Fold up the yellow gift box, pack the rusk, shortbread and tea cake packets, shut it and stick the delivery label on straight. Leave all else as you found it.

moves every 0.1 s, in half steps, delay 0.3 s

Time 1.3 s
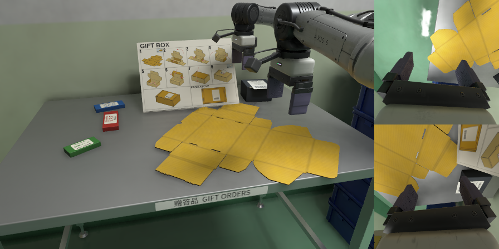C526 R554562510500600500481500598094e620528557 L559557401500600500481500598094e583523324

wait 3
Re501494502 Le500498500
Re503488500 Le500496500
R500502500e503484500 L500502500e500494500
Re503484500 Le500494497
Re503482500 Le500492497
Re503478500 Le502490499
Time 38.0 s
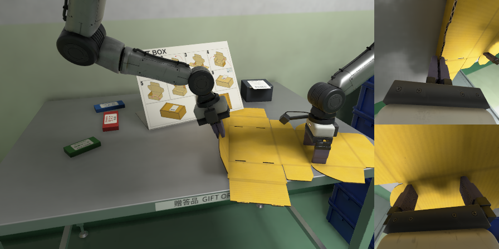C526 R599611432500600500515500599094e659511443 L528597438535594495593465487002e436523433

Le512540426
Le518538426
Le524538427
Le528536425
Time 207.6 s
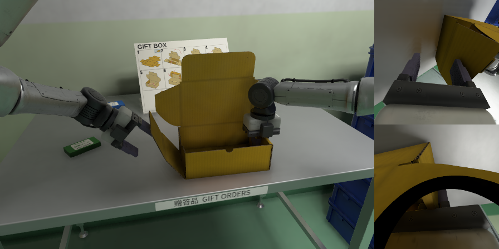C526 R556607431500600500599500514009e620542385 L472592419573568511567427510067e417518348

L586504510498500507500
R490510495 L590508509496500520500
L580510510495500534500
R485508495502500490504 L573514508492500546500e579554508
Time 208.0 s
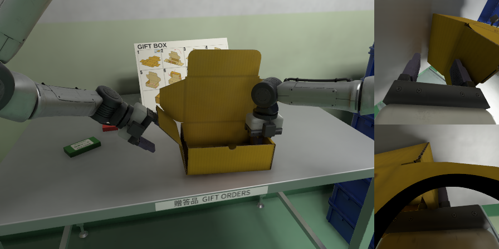C526 R557607432498600500599502514010e622541385 L484590422576563512563423509066e422522349

L578530504490500556500e601564510
R503500500500500500500 L498500501500500503500
hold
hold
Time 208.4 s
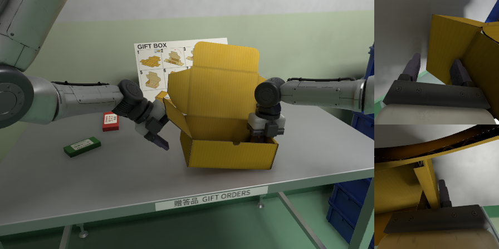C526 R558607432496600499599504514014e624540385 L494590423570571510570430510065e427527351

R499502498502500496504
hold
hold
R500502500
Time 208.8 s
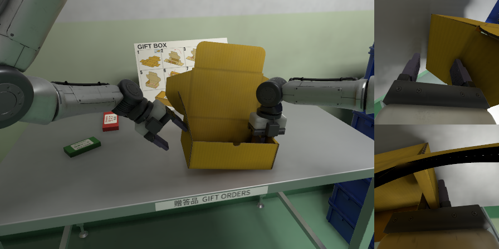C526 R559606432494600499599506514012e625540385 L494590423570571510570430510067e427527351

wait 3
R500502500500500494492 L489498499
R499502498501500492500 L479496497502500499500
R499502498501500489497 L472496495
R496502498502500490500 L472496495500502497500
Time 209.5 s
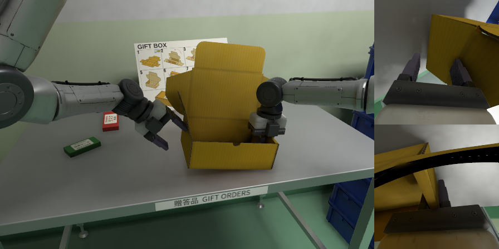C526 R559606432493600499599507514012e625540385 L494590423569572510571430510067e427527351

R497504500502500490497 L478494496
R500506500 L482492497500500497500
R499508498500500494500 L483490496500500497500
R499510498500500494504 L485490497500500497500
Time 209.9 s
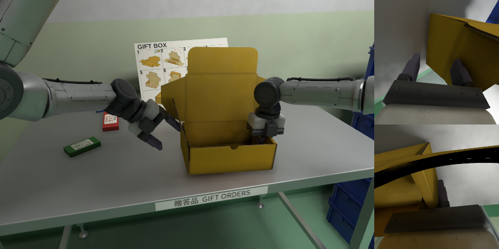C526 R558606432496600499599504514009e623541384 L490589422569571511571430510067e423524351

L489492499
hold
L500500500
hold
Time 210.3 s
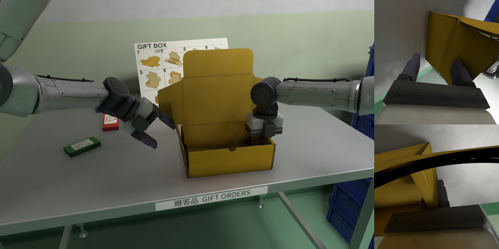C526 R558606432501600500599499514009e621541385 L486587422571570510569428509067e420521350

hold
hold
L524502503500500494500
L548506506501500489500
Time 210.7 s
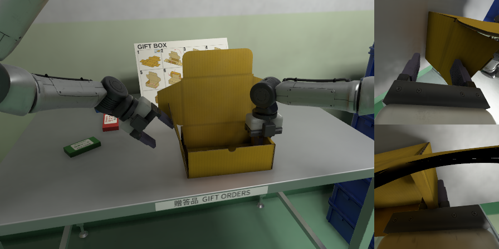C526 R558606432501600500599499514009e621541385 L485587422571569510569428509067e419521350

L559508507499500496500
L556510507498500510500
L555514505497500524500
L551518506495500534500
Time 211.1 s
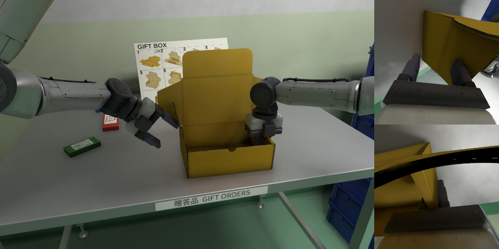C526 R558606432501600500599499514009e621541385 L490587422574567510566425509067e422524351

L541522504494500539500
L531526505494500545500
L518530503492500546500
L510528502492500546500
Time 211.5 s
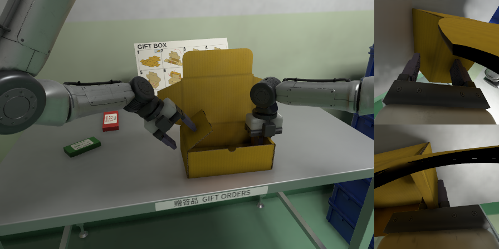C526 R558606432501600500599499514009e621541385 L501590424564577509576436511067e432531352

L503526500494500548500
L500526500494500548500
L499526498492500546500
L499524498493500543500
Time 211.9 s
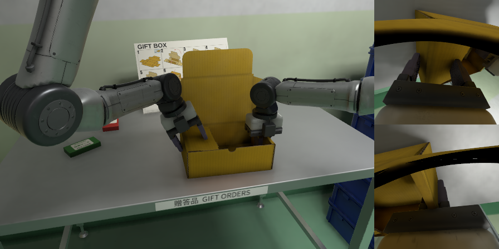C526 R558606432501600500599499514009e621541385 L506596425537593505592463513067e444538355

L499514498495500528500
L499506498498500513500
hold
hold
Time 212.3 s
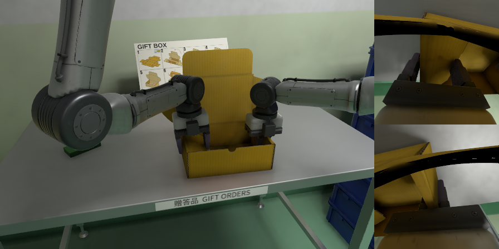C526 R558606432501600500599499514009e621541385 L506601425505600501599495514067e455543360

L485516497500500500460
L472528495500500500460
L464528492500498500460
L468516493
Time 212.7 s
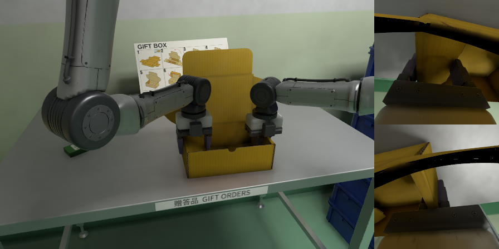C526 R558606432501600500599499514009e621541385 L506601425500600500599500514067e456544361

L478506496500500500460
L489498499500500500460
L496494498498500501460
L493492498
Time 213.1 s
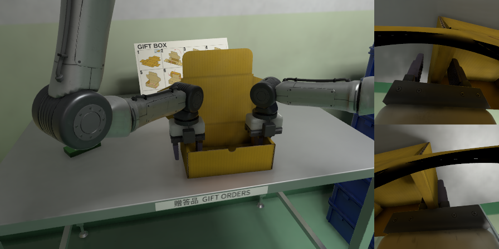C526 R558606432501600500599499514009e621541385 L502606424501600500599499515054e453542359

L492492499
L494494500
hold
hold
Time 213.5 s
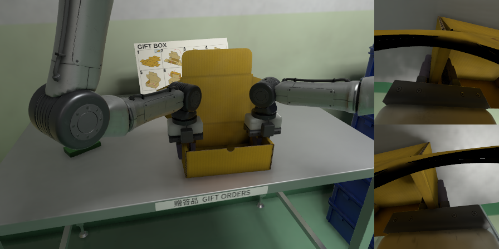C526 R557606432500600500599500514009e621541385 L500605424501600500599499514023e452542359

L504504499502498499497
L504512499
L504516502
L504520502
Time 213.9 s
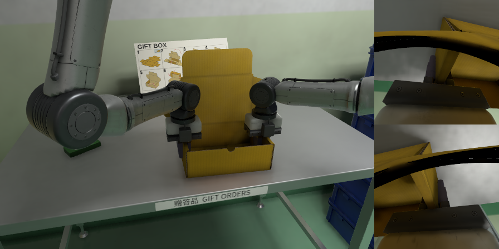C526 R557606432500600500599500514009e621541385 L499605423499600500599501514009e452542359

L504528502
L504534502502500499508
hold
hold
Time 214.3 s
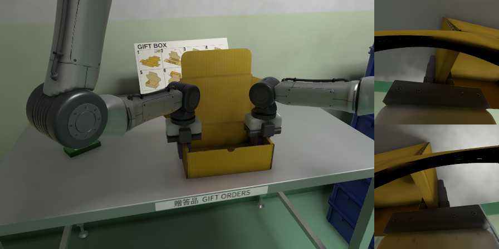C526 R557606432501600500599499514009e621541385 L499605423500600500599500515009e452542359

L504518499
L504512499
L504510499
hold
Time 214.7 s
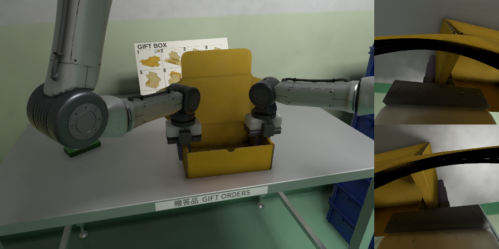C526 R557606432501600500599499514009e621541385 L499606424500600501599500515009e452542359

hold
R504508499500500497531 L504508499499500498540
R503506500 L502506499499500498540
R503504500 L502502499499500498540
R501502502 L500500497499500498540
R500500500 L499500498500500500540
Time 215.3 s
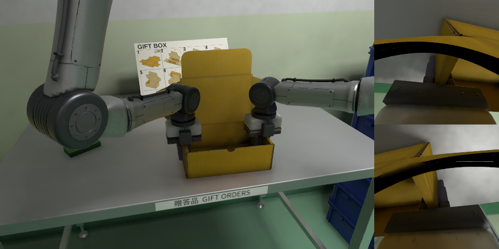C526 R557606432501600500599499514009e621541385 L499606424500600500599500515009e452542359

R497494500 L499492498500498500540
R497464500 L499462498500498500540
R500430500 L500430500500500500540
R500412500 L498414501500502500535
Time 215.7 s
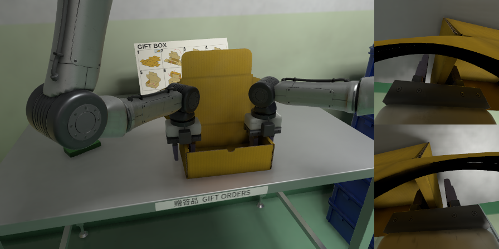C526 R557606432502600500599498514038e621542385 L499606423500600500599500515040e452542359

R503416500500496500500 L493416498500504500500
R507446502501488502500 L457446487500522500500
R511478501503478503500 L418478473498544501500
R513494499501472504500 L396496469498556501500
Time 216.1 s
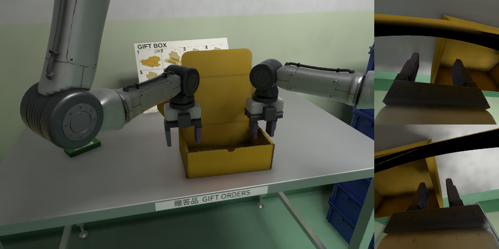C526 R557592432502600500599498514040e622541383 L499592423500600500599500515076e450541357

R514496501501470504500 L398500474500558500500
R518498503503472503500 L409500481500556500500
R517498504504472505500 L420500484500556500500
R516498500504472505500 L434500488500558500500
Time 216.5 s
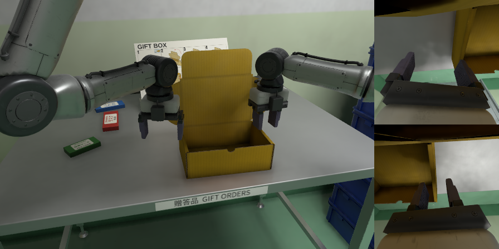C526 R559586432499600502595500530040e627539386 L482586418500600500599500484088e433533356

R516496500503470503500 L446502496500558500500
R516496500503472503500 L454502502500556500500
R515496503501472504500 L460502509500556500500
R517498501501472504500 L461504513500556500500
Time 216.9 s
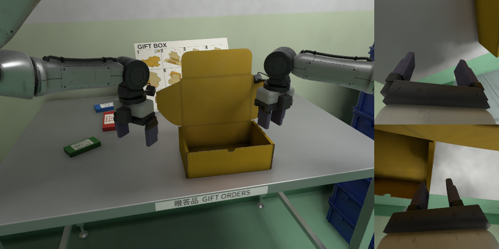C526 R563586432496600504587501549040e635537390 L466586415500600500583500445088e413519358

R515498503504472505500 L460506521500556500500
R515496503504472505500 L460506530500556500500
R516496500503472503500 L461506537500556500500
R516496500503472503500 L461506544500558500500
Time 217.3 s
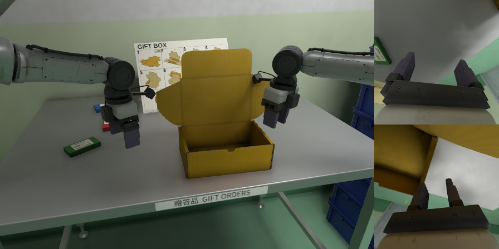C526 R565585432493600504576503564040e642534394 L459587417500600500558500419088e404511364

R516496500501472504500 L463508548500558500500
R515496503502470506500 L461508555500556500500
R515498503504470505500 L462508563500556500500
R516498500503472503500 L462510570500556500500
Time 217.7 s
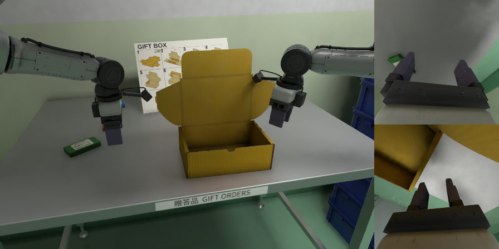C526 R569584432489599505560503580040e648530399 L449588426500600500515500401088e400506371

R516496500503472503500 L464512574500558500500
R516496500502472506500 L466512580500558500500
R516496500502472506500 L466512585501556502500
R517496501503472503500 L468514591501556502500
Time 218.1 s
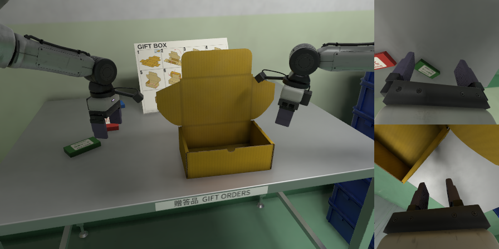C526 R572583433485599504541503591040e655525403 L442590439500600500475500403088e398506380

R515496503503472503500 L469514596500558500500
R516496500503472503500 L472514601500558500500
R516496500504472505500 L471514604500556500500
R516496500502472506500 L474514605500554500500
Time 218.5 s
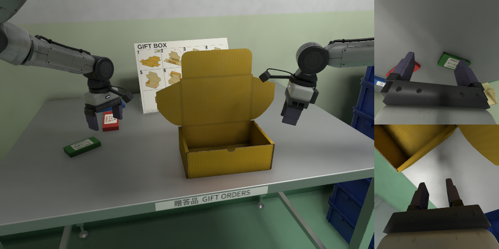C526 R576582433481598503521501598040e660520408 L435593457500600500438500422088e400508392

R516496500501472504500 L476514606501552502500
R517496501503472503500 L478514606503550500500
R516496500503474503500 L483514599500546500500
R510498499503482503500 L491508563500530500500
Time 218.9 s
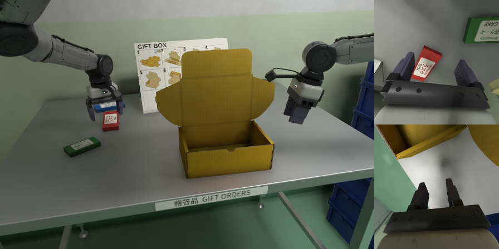C526 R579582433478598500501500600040e665514412 L429596479500600499412500452088e406511409

L497502524
hold
hold
hold
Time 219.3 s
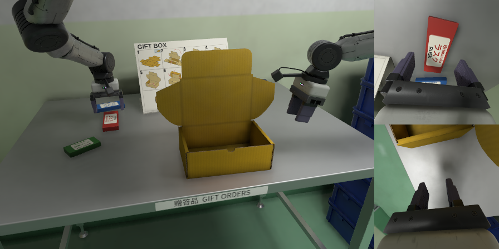C526 R582581433476597499485497599040e668510416 L426598496501600499403500478088e416513425

L500502497 B500500499
R498500501 L496502493 B500500498
R497500503500498500500 L493500492500498500500 B500500496
R497500505 L492500491 B500501494
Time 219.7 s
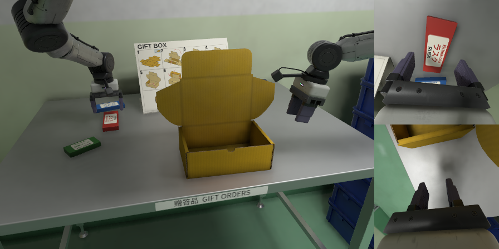C526 R581581433476597499485498599040e668510416 L426599496500600500403500477088e416513425

R497500505500496500500 L491500489500496500500 B500501492
R494500505 L487500485500496500500 B500501491
R494500505499496498500 L484500485500496500500 B500501489
R494500508499496498500 L484500482500494500500 B500501488
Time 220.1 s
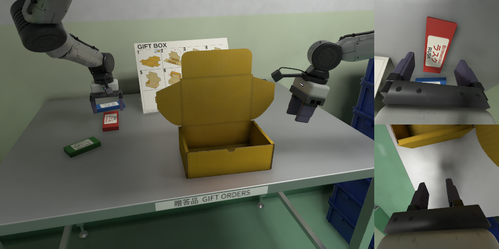C526 R581581433476597499486498599040e668510415 L426599496500600500402500478088e415513425

R494500511500494500500 L483500480500494500500 B500501486
R494500511500494500500 L480500477500494500500 B500501485
R492500509500494500500 L479500476500494500500 B500502483
R491500511500492500500 L476500473500494500500 B500502482
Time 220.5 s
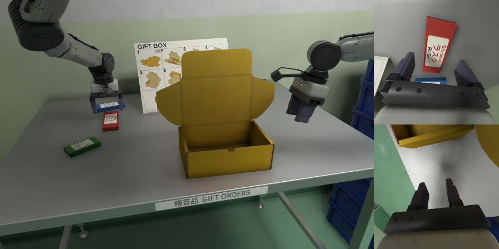C526 R581581433477597498486498599040e667511412 L426599496500600500403500477088e414512426

R491500514500492500500 L474500470500492500500 B500502481
R491500514500492500500 L474500470500492500500 B500502480
R491500514500492500500 L472500468500492500500 B500502479
R489500515500492500500 L471500467500492500500 B500502478
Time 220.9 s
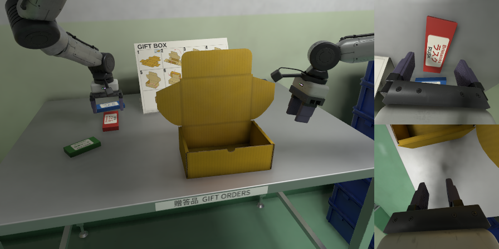C526 R581581433476597498485498599040e666513408 L426599496500600500403500478088e411511427

R490500516500492500500 L470500465500490500500 B499502477
R489500515500490500500 L471500467500490500500 B499502476
R488500513500490500500 L470500462500490500500 B500502475
R487500519500490500500 L470500465500490500500 B500503475
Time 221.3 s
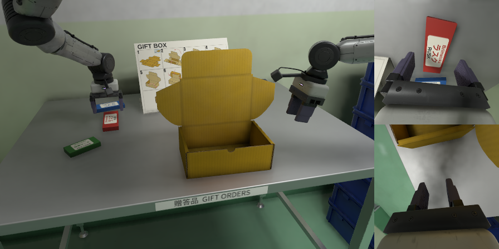C526 R581581433476597498486498599040e665515403 L426599496500600500403500478088e408509429

R489500518500490500500 L467500465500490500500 B499503475
R489502515500490500500 L467502462500490500500 B499502475
R488500516500490500500 L467500462500490500500 B500502475
R489500520500490500500 L467500465500490500500 B500502474
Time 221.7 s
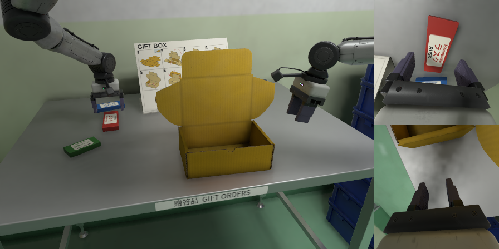C526 R581581433476597498486498599040e663517397 L427599496500600500403500477088e405507432

R487500519500490500500 L467498465500492500500 B499502474
R489500515500490500500 L467500462500492500500 B499502475
R490500516500492500500 L470502462500490500500 B499503476
R489500520500492500500 L470500468500490500500 B499503476
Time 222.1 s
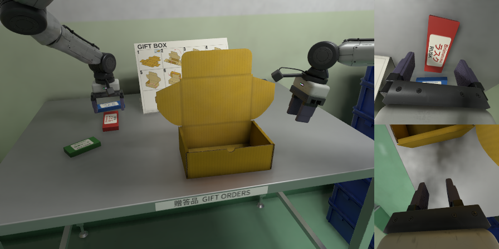C526 R582581433476597498486498599040e660519391 L427599497500600500403500478088e403504436

R488500516500492500500 L468500467500490500500 B500502477
R489500515500490500500 L472500468500492500500 B500502477
R492500515500492500500 L472500471500492500500 B499502478
R491500514500492500500 L474500470499492498500 B499502479
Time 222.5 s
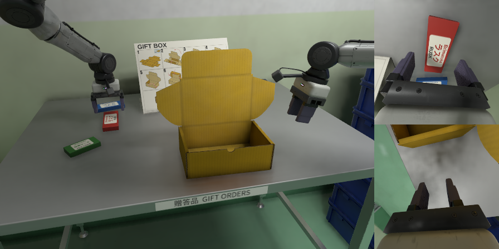C526 R581581432476597498486499599040e657521385 L427599497500600500402500478088e401500440

R489500512500492500500 L472500471499492498500 B499502480
R490500516500492500500 L476498478500492500500 B499501481
R492500512500494500500 L478500474500494500500 B499501483
R494500511500494500500 L481502475500494500500 B500501484
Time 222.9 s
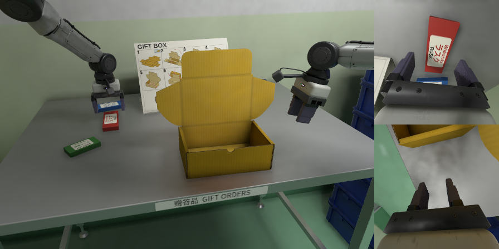C526 R582581432476597498487499599040e655523381 L427599497500600500402500478088e400496444

R494500511500494500500 L480500480500494500500 B500502485
R494500511500494500500 L481498485500496500500 B499501487
R494500508 L484500485500496500500 B499501489
R495500504500496500500 L487502482498496501500 B500501490
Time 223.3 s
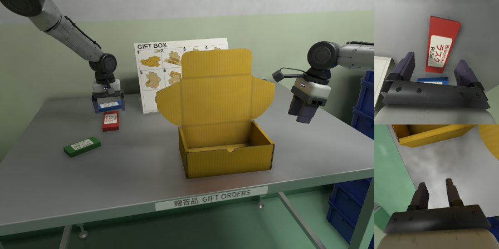C526 R582581432476597498487499599040e652524378 L428599497500600500402500478088e400493448

R497500508 L489500491500496500500 B500501491
R498500507 L491498492 B499500493
R497500503500498500500 L495500491500498500500 B499500495
L498500494 B500500496
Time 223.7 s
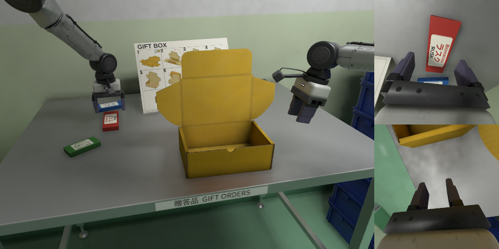C526 R582581432476597498487498599040e651525376 L428599498500600500402500479088e400491451

L497500500
hold
hold
hold
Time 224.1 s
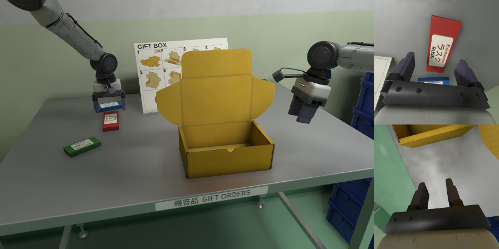C526 R582581432476597498487498599040e650526375 L428599498500600500402500479088e400490452

hold
hold
L493528495
L488556492500498500500
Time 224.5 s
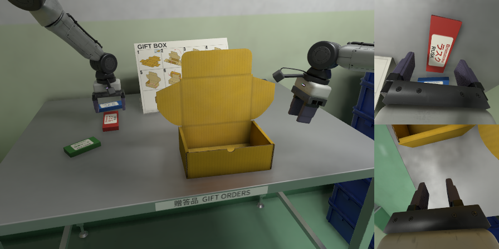C526 R582581432476597499487498599040e650526374 L428599497500600500402500479088e400490453

L492564491
L497550497
L498528501
hold
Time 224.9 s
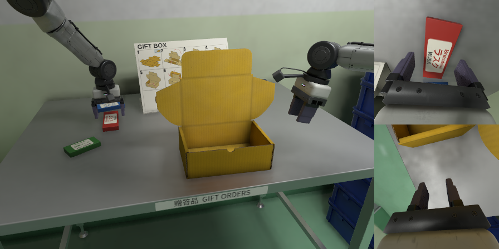C526 R582581432476597498487498599040e650526374 L426606496500600500402500478088e402494452

hold
hold
L500500500500500500462
hold
hold
